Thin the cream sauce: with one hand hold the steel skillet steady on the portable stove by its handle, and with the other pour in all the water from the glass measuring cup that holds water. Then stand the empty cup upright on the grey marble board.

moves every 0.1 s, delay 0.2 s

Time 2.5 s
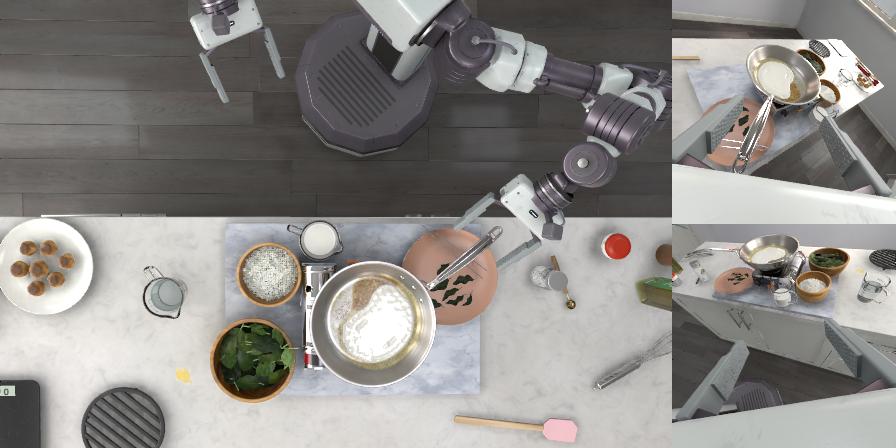C591 R464744311532554422411487455104e404728408 L569738238439552440424486564104e649739309

L500506502
L500502502
hold
hold
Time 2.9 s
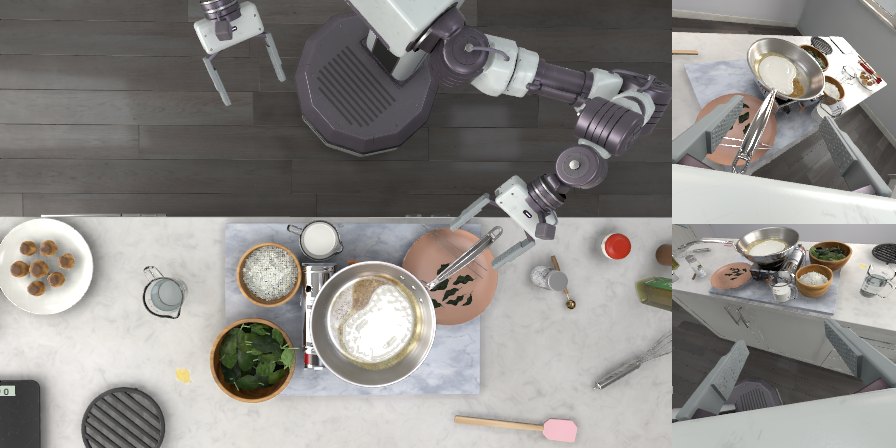C591 R463747311532554422411487455104e404731408 L569741238439552440424486564104e649743308

R500501501
hold
R500500501500500500460 L500500502500500500460
R498501498499501500460 L501500502500500499460
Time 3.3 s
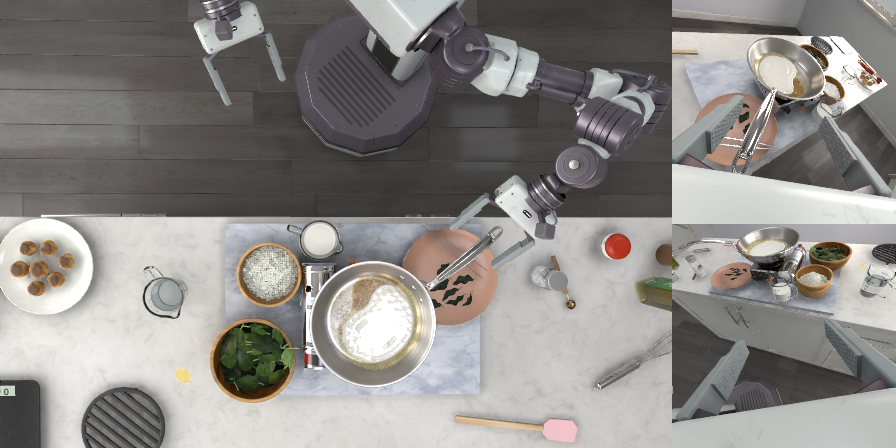C591 R463747311532554422411487455104e404732408 L569741238439552440424486564104e649743308

R496503494498503500460 L502500501501501498460e499489504
R491507487498506500460 L503500501503501496460e500481506
R487510480497510499460 L503501501504502494460e499475506
R482515471495514499460 L504502501505503491500e497468505
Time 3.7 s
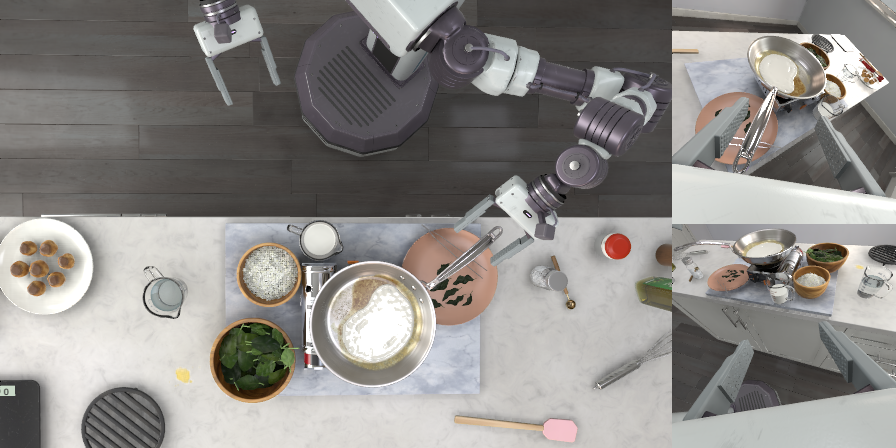C591 R461749307527553420409487460076e404732407 L569742238441556442425487564076e649739310

R478516465494516499460 L504502500506503490500e494461505
R475519462494518499466 L505502500507503490500e492462502
R473519460493520499500 L506502500507503490500
R473519459492521499500 L506501501507504489500e488463498
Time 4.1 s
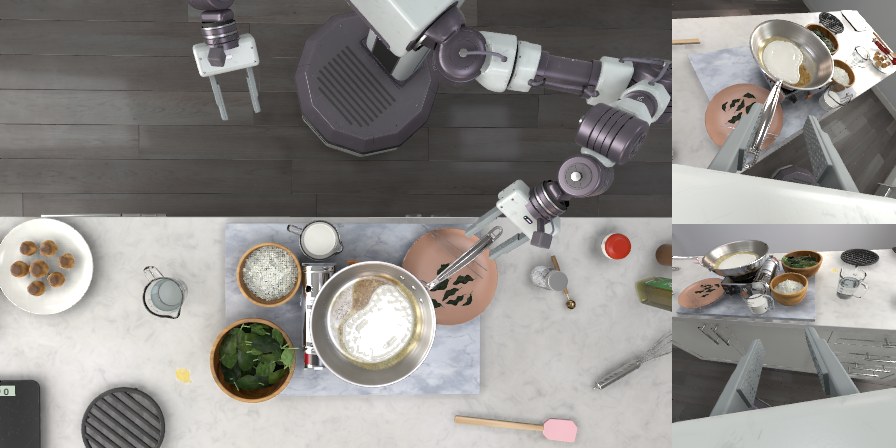C591 R454755295513547413403486478044e403737397 L571743237446566449426491566049e647726311

R473519460492521499500 L506501501507504489500e485459501
R473519462493520499500 L506501501507503489500e484461500
R472519462493520499500 L506501501507503489500e483465496
R473518462492521499500 L506501501507503489500
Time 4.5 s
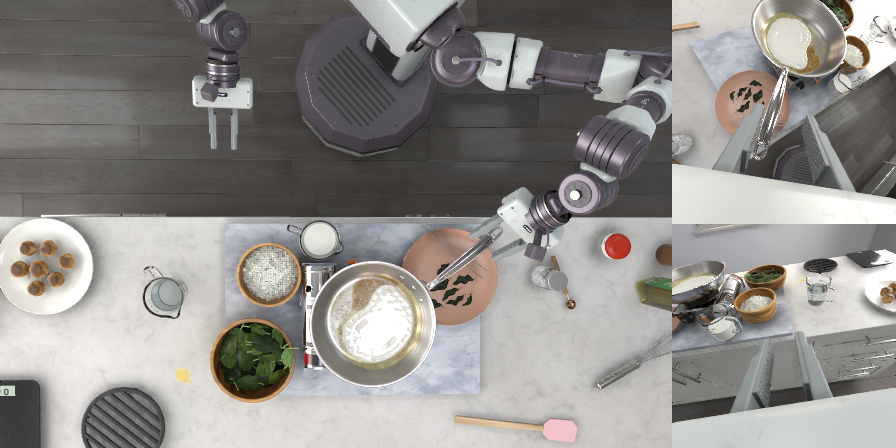C591 R444763278489539408401487507028e406746382 L573744237454579458428495569049e642711311

R473520462492521499500 L507501501507504489500
R474519462492521499500 L507501501507504490500
R473519463493520499500e515521472 L506500501507503490500
R473520463493520499500e515506472 L506500502506502491500
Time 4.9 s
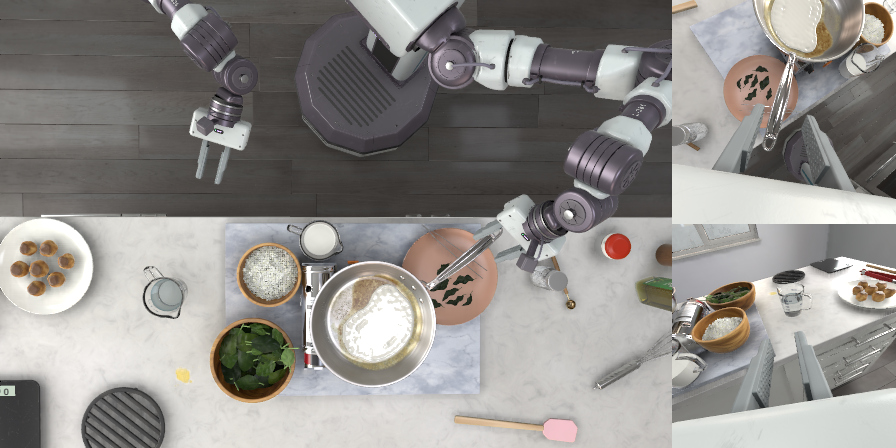C591 R433770263465531411406491534028e411757369 L576744236465588469431498572049e634699309

R471521463493520499500e517493469 L505500502505502492500
R470521463493518499500 L504500502503502495500
R469520463494515500500 L503500501502501497500
R469519464495512500500
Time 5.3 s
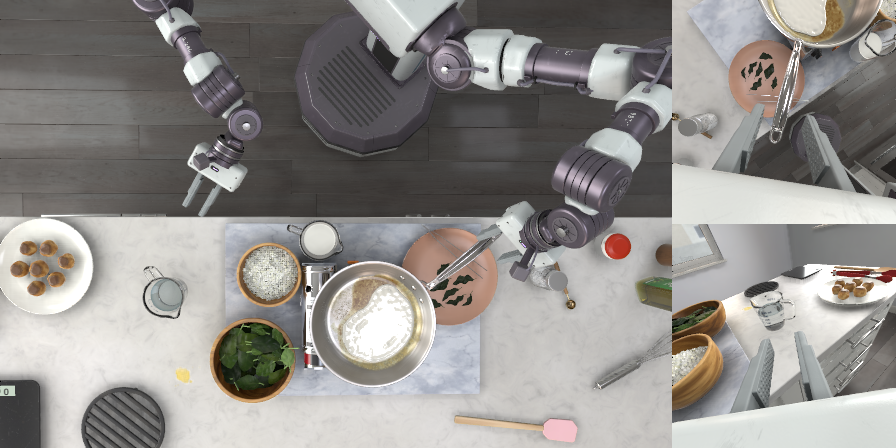C591 R423779247444525421418496557028e418757357 L577745237474593476433500574049e628691306

R470517466496508500500
R473515471497505500500
R478511478
R485507485
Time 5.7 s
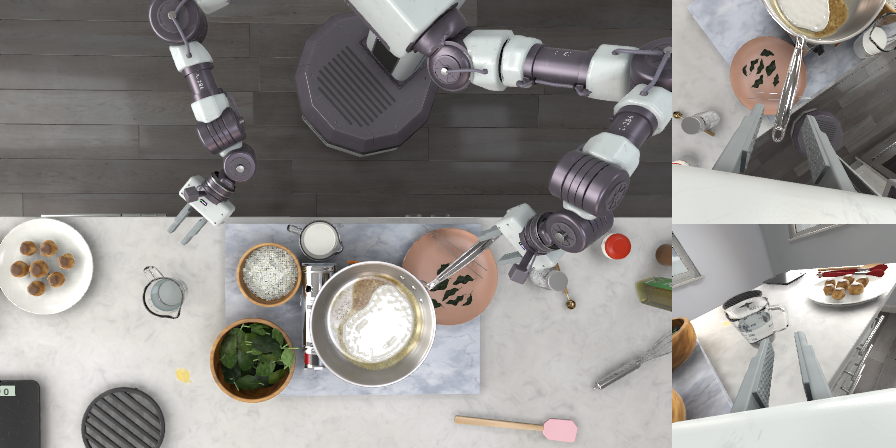C591 R410787232434521428426500568028e427755346 L578745236475594477433500574049e627690306

R490504492
R495501497 L500499502
hold
hold
